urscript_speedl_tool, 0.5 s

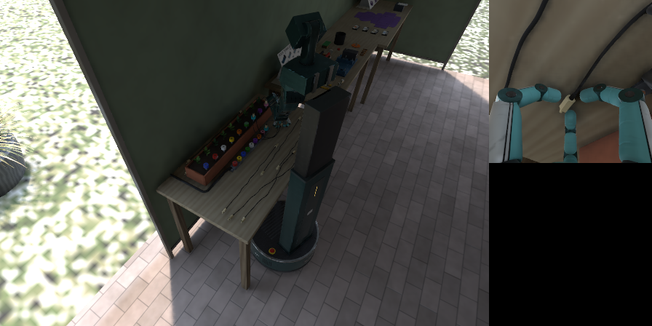R 251 1333 1616, 5 99 9, -93 1 38, 33, tips 0 -25 136, 22 12 137, -22 13 136. Base. Camera 2154, -1 73 68, 100 1 0

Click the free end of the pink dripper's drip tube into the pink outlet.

speedl(in_tool([0.000, 0.000, 0.002, 0.00, 0.00, 0.00]), a=5)
rq_move(215)
set_thumb([0.000, 0.013, -0.001])
set_index([-0.008, -0.006, -0.001])
set_middle([0.008, -0.005, 0.000])
set_base([0.000, 0.000, 0.000])
